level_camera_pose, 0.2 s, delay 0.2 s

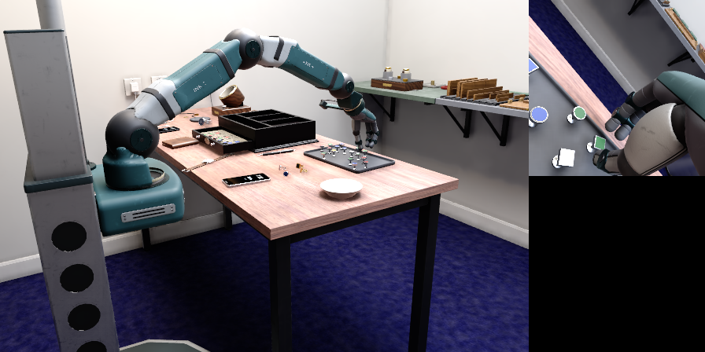R 312 373 1421, 7 100 -1, 78 -5 62, 23, tips 15 28 124, 21 66 125, 4 66 126. Base. Camera 419, -1 31 95, 100 3 0
R578593605507600499578495562023t500500500i500500500m500500500 B500500500

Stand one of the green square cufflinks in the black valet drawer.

R579598606507600499578495562024i500501500
